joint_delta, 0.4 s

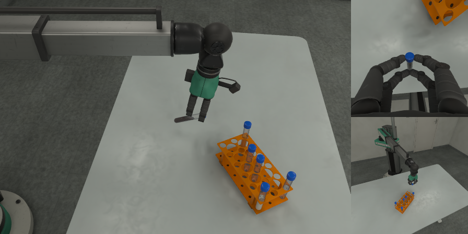R joints -52 269 267 2 -98 105, 652 777 93, -11 -8 -99, 61 -80 0, 15, tips 18 -15 146, 18 16 146, -18 7 145, -18 -6 145. Torso joints 827. Camera 1133 323 745, -55 43 -72, 61 79 0

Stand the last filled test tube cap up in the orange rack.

R505466467469681474485t500506498i500489496m500495498r500503499
